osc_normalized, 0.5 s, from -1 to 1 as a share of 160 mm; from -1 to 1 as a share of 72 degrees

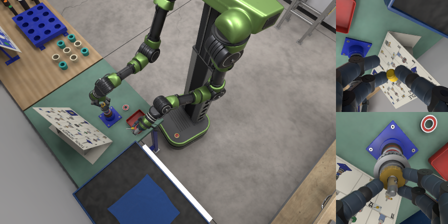R 621 -83 1052, 0 0 -100, -90 44 0, 19, tips 0 -19 144, 12 21 146, -12 13 145. L 525 183 1131, 51 -28 -82, 75 61 26, 12, tips 0 12 146, 12 -24 147, -12 -11 147. Base. Camera 592 595 2257, -23 -33 -92, -86 51 3

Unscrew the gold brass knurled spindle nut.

[0.000, 0.000, 0.000, 0.000, 0.000, 0.000, 0.58, 0.000, -0.235, 0.112, 0.000, 0.219, 0.088, 0.000, 0.157, 0.063, 0.000, 0.000, 0.000, 0.000, 0.000, 0.000, 1.00, 0.000, 0.000, 0.000, 0.000, 0.000, 0.000, 0.000, 0.000, 0.000, 0.000, 0.000, 0.000]
